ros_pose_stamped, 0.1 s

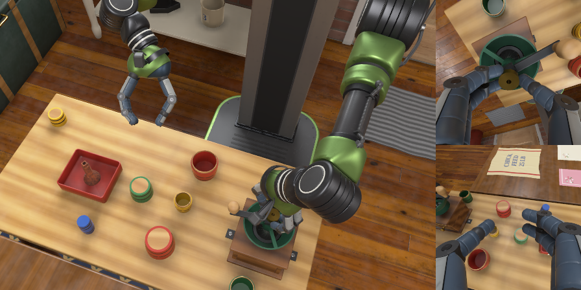R 503 -206 265, 79 21 -57, 26 -97 0, 38, tips 0 -28 145, 12 27 146, -12 27 147. L 599 108 204, 2 1 -100, -50 -87 -2, 20, tips 0 22 145, 12 -15 146, -12 -15 146. Base. Camera 927 78 990, -49 -14 -86, -32 95 3
right_pose: {position: {x: 0.5025, y: -0.2055, z: 0.2651}, orientation: {x: -0.879, y: -0.117, z: -0.458, w: 0.061}}
right_gripper: {position: 0.0375}
right_thumb: {thumb_x: 0.0000, thumb_y: -0.0278, thumb_z: 0.1452}
right_index: {index_x: 0.0115, index_y: 0.0269, index_z: 0.1462}
right_middle: {middle_x: -0.0115, middle_y: 0.0267, middle_z: 0.1465}
left_pose: {position: {x: 0.5990, y: 0.1083, z: 0.2044}, orientation: {x: -0.966, y: 0.259, z: -0.008, w: 0.006}}
left_gripper: {position: 0.0197}
left_thumb: {thumb_x: 0.0000, thumb_y: 0.0216, thumb_z: 0.1446}
left_index: {index_x: 0.0115, index_y: -0.0154, index_z: 0.1460}
left_middle: {middle_x: -0.0115, middle_y: -0.0150, middle_z: 0.1456}
base: {forward: 0.0000, left: 0.0000, turn_left: 0.000}

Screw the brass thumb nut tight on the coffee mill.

right_pose: {position: {x: 0.5033, y: -0.2054, z: 0.2649}, orientation: {x: -0.879, y: -0.117, z: -0.458, w: 0.061}}
right_gripper: {position: 0.0377}
right_thumb: {thumb_x: 0.0000, thumb_y: -0.0279, thumb_z: 0.1452}
right_index: {index_x: 0.0115, index_y: 0.0278, index_z: 0.1462}
right_middle: {middle_x: -0.0115, middle_y: 0.0266, middle_z: 0.1465}
left_pose: {position: {x: 0.5987, y: 0.1075, z: 0.2045}, orientation: {x: -0.973, y: 0.229, z: -0.002, w: 0.002}}
left_gripper: {position: 0.0228}
left_thumb: {thumb_x: 0.0000, thumb_y: 0.0236, thumb_z: 0.1446}
left_index: {index_x: 0.0115, index_y: -0.0173, index_z: 0.1460}
left_middle: {middle_x: -0.0115, middle_y: -0.0170, middle_z: 0.1456}
base: {forward: 0.0001, left: 0.0001, turn_left: 0.000}
